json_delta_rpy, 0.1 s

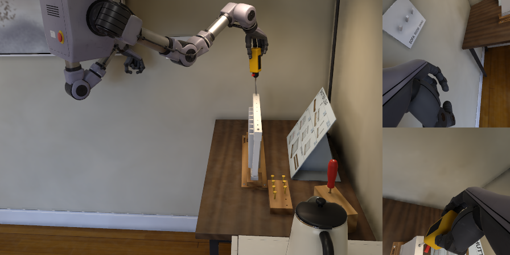R 726 -195 424, 1 -1 -100, 94 33 1, 35, tips 15 22 124, 23 72 125, 5 72 125, -13 73 121, -32 67 109. L 371 286 307, -12 5 -99, -99 0 12, 9, tips 15 -29 108, 22 -63 109, 5 -43 74, -11 -40 66, -27 -37 60. Base. Camera -623 -1579 853, 54 75 -37, 80 -59 -3

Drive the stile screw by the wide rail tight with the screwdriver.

{"right": {"grip": 0.21}}
